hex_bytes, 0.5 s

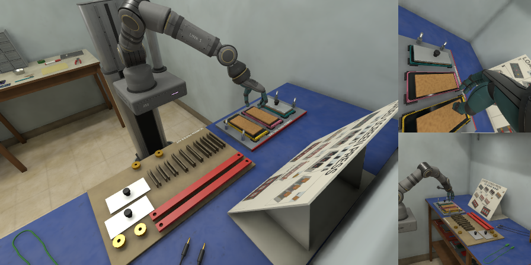R 176 402 620, -1 100 0, 96 1 -29, 29, tips 12 18 105, 20 60 106, 6 60 105. Base. Camera 1288, -6 64 76, 100 9 0

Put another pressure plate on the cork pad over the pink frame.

60C67881E8038039A6A0F800800800800800800800800800800800800
